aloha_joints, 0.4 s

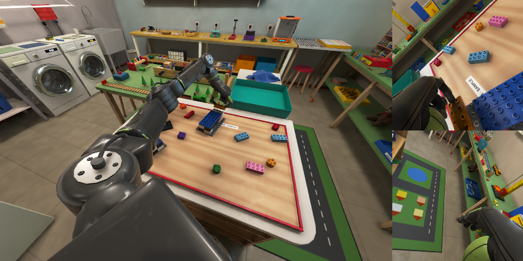R joints -9 82 53 111 87 -98 15, 357 -466 254, 0 0 -100, 100 0 0, 96, tips 15 -12 123, 21 106 124, 4 106 125, -13 107 122, -28 104 102. L joints 78 43 -54 41 99 -94 -77, 580 372 86, 0 -1 -100, -27 96 -1, 30, tips 16 -17 108, 16 -78 109, 6 -45 62, -10 -42 56, -22 -42 51. Torso joints 315. Base. Head 44 45. Camera 79 56 486, 50 49 -71, 70 -71 0
[1.363, 0.745, -0.935, 0.707, 1.736, -1.641, -1.348, 0.31, 0.016, -0.017, 0.108, 0.016, -0.078, 0.109, 0.006, -0.045, 0.062, -0.010, -0.042, 0.056, -0.022, -0.042, 0.051, -0.152, 1.437, 0.921, 1.933, 1.525, -1.714, 0.258, 1.00, 0.015, -0.012, 0.123, 0.021, 0.106, 0.124, 0.004, 0.106, 0.125, -0.013, 0.107, 0.122, -0.028, 0.104, 0.102, 0.315, 0.000, 0.000, 0.000, 0.776, 0.787]

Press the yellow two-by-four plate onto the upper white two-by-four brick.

[1.376, 0.704, -0.944, 0.591, 1.726, -1.688, -1.489, 0.15, 0.016, -0.023, 0.107, 0.017, -0.071, 0.107, 0.006, -0.045, 0.062, -0.010, -0.042, 0.056, -0.022, -0.042, 0.051, -0.152, 1.437, 0.922, 1.934, 1.526, -1.716, 0.258, 1.00, 0.015, -0.012, 0.123, 0.021, 0.106, 0.124, 0.004, 0.106, 0.125, -0.013, 0.107, 0.122, -0.028, 0.104, 0.102, 0.315, 0.000, 0.000, 0.000, 0.776, 0.787]
